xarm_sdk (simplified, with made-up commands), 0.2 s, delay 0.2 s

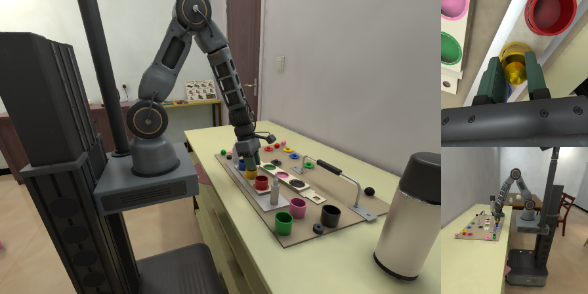R 405 -32 839, 18 -21 -96, -77 -64 0, 28. Base. Camera 90 -632 1181, 28 89 -37, 95 -31 -4
arm.set_servo_cartesian([404.9, -32.3, 838.8, -179.9, -16.1, -49.9])
arm.set_gripper_position(251)
base.move(0.0, 0.0, 0.0)

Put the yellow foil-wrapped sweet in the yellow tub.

arm.set_servo_cartesian([404.8, -32.3, 837.8, -179.9, -16.1, -49.9])
arm.set_gripper_position(387)
